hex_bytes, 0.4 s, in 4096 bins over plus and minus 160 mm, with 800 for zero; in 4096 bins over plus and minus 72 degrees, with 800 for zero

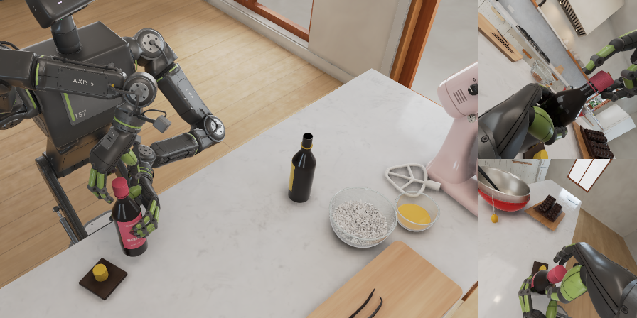R -248 768 662, 8 99 -10, -76 -1 -65, 51, tips 15 14 125, 24 80 125, 6 80 125, -10 40 65, -22 39 58. L -257 878 658, -48 -2 -88, -88 3 48, 52, tips 12 -17 124, 20 -84 125, 3 -84 125, -13 -85 121, -29 -86 109. Camera 1044, 1 71 70, 100 -1 0

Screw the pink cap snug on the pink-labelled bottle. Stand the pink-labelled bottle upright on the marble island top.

7F87C484E9789B63BB76E8008008008008008008008008008027FF80E8008008007FF80880C8008008009D2800800800800800800800800800800800800800800800
